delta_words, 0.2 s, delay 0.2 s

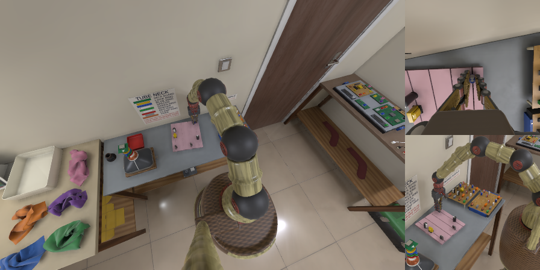R -63 962 662, 0 100 0, 98 0 18, 14. Camera 1001, 0 88 48, 100 0 0

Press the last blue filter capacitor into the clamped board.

R up 28 close 13
